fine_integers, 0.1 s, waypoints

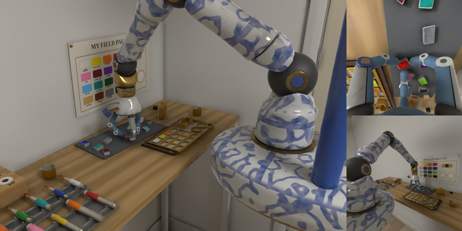R 549 37 16, -1 0 -100, 83 -55 -1, 27, tips 0 -21 132, 19 11 132, -18 10 132. Base. Camera -77 761 474, 49 -79 -37, -85 -53 1
54890,3725,1616,-27632,-14859,72,2683,0,-2139,13241,1890,1096,13250,-1831,1030,13215,0,0,0

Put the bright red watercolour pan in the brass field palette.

54897,3718,1349,-27633,-14886,23,2169,0,-1739,13241,1589,946,13250,-1531,880,13215,42,23,0
